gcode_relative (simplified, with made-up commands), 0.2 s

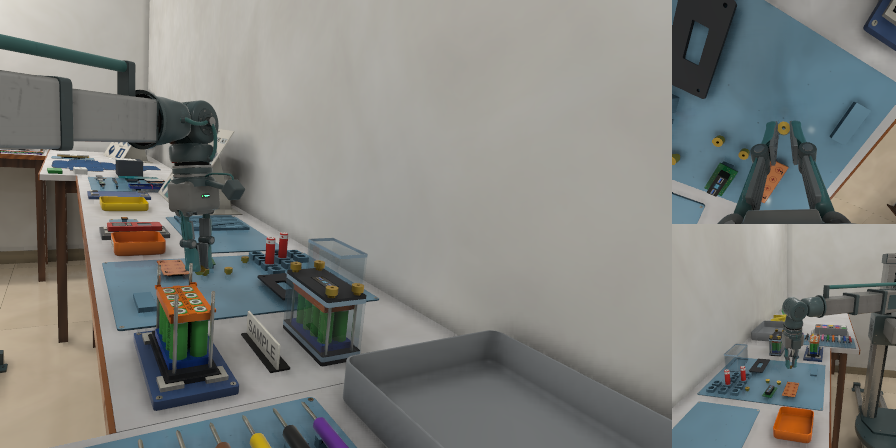R 452 -572 855, -13 -7 -99, -49 87 0, 14. Base. Camera -307 -379 1086, 84 -50 -19, -50 -86 9

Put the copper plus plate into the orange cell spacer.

G91 G1 X1.3 Y0.8 Z-1.3 A-3.7 B6.3 C-0.2 S9.3
